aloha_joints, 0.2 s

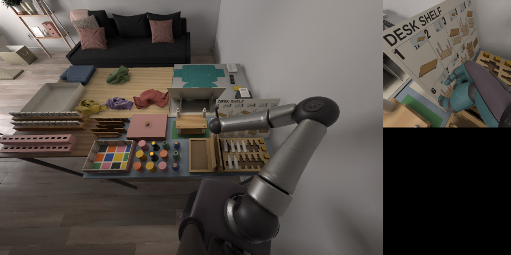R joints 13 63 55 116 62 -69 -2, 520 190 158, 35 37 -86, 58 -81 -11, 15, tips 15 26 124, 15 68 125, 7 43 74, -10 40 66, -21 39 60. Torso joints 797. Camera 7 181 868, 49 20 -84, 38 -92 0
[0.218, 1.102, 0.963, 2.018, 1.074, -1.208, -0.026, 0.16, 0.015, 0.026, 0.124, 0.015, 0.068, 0.125, 0.007, 0.043, 0.074, -0.010, 0.040, 0.066, -0.021, 0.039, 0.060, 0.797]

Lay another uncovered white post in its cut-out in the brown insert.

[0.154, 1.168, 0.915, 2.064, 0.776, -1.299, 0.250, 0.15, 0.016, 0.026, 0.124, 0.015, 0.068, 0.125, 0.007, 0.044, 0.074, -0.010, 0.040, 0.066, -0.021, 0.039, 0.060, 0.797]
